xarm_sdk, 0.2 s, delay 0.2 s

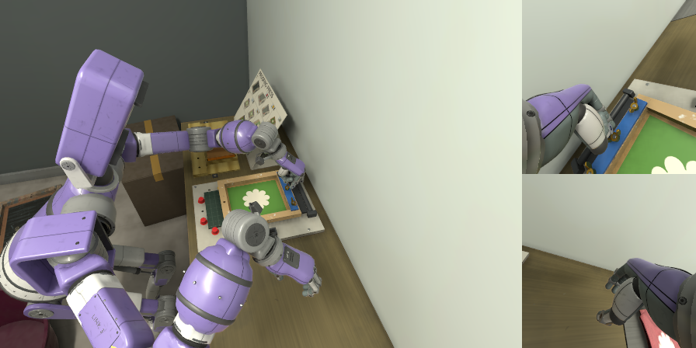R 551 -327 192, 0 0 -100, 91 -41 0, 46, tips 15 17 125, 21 77 126, 4 77 126, -13 77 122. L 675 48 84, 0 0 -100, -89 45 0, 0, tips 21 -44 80, 17 -48 125, 6 -44 74, -10 -40 66. Base. Camera 412 -584 822, 16 69 -71, 97 -23 0
right.set_servo_cartesian([550.8, -326.9, 192.0, -179.8, 0.0, 65.6])
right.set_gripper_position(405)
right.move_thumb(15.3, 16.7, 124.8)
right.move_index(21.4, 77.3, 125.8)
right.move_middle(3.6, 77.5, 126.0)
right.move_ring(-12.6, 77.1, 121.6)
left.set_servo_cartesian([675.1, 47.5, 83.5, 179.9, 0.2, -116.6])
left.set_gripper_position(0)
left.move_thumb(21.0, -44.1, 80.2)
left.move_index(17.2, -47.9, 124.5)
left.move_middle(6.0, -43.7, 74.5)
left.move_ring(-9.8, -40.0, 66.0)
base.move(0.0, 0.0, 0.0)

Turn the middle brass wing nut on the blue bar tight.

right.set_servo_cartesian([550.6, -326.8, 191.9, -179.8, 0.0, 65.6])
right.set_gripper_position(406)
right.move_thumb(15.2, 16.0, 124.8)
right.move_index(21.3, 76.5, 125.7)
right.move_middle(3.6, 77.5, 125.9)
right.move_ring(-12.5, 76.4, 121.5)
left.set_servo_cartesian([653.2, 50.0, 72.9, 179.9, 0.1, -112.3])
left.move_thumb(20.7, -44.0, 79.9)
left.move_index(16.9, -48.4, 124.8)
left.move_middle(5.7, -43.9, 74.9)
left.move_ring(-9.8, -40.0, 65.9)
base.move(0.2, 0.0, 0.0)
